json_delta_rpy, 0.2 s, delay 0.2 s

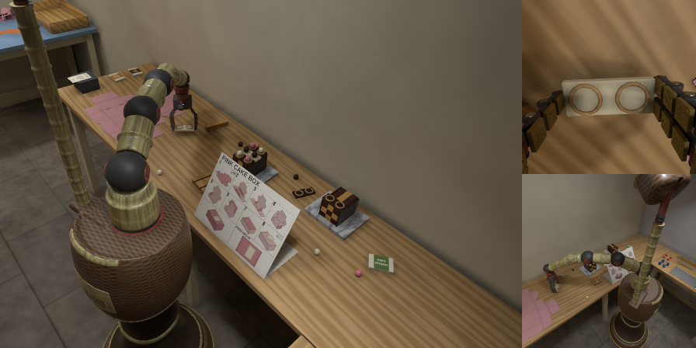R 736 424 44, 0 -1 -100, -62 78 0, 101. Base. Camera -529 -785 1222, 66 38 -65, 54 -84 7

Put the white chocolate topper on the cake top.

{"arm": {"position": {"x": -3.4, "y": -43.3, "z": 18.3}, "rotation": {"roll": 0.1, "pitch": 0.3, "yaw": -2.2}, "grip": 0.72}}
